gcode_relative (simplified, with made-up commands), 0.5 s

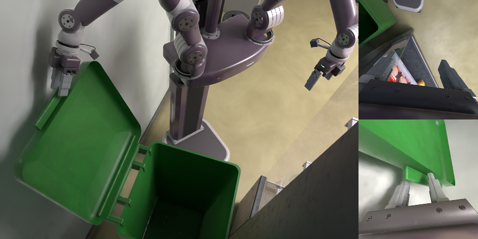R 20 -671 1372, 27 -53 -80, 96 20 19, 41. L 393 187 1290, 0 0 -100, 0 100 0, 94. Camera 690 -667 2113, -43 31 -85, 52 85 4

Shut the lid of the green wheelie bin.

T1 G91 G1 X26.6 Y24.1 Z11.3 A-0.7 B4.8 C3.5 S38.1
T2 G91 G1 X0.0 Y0.1 Z0.0
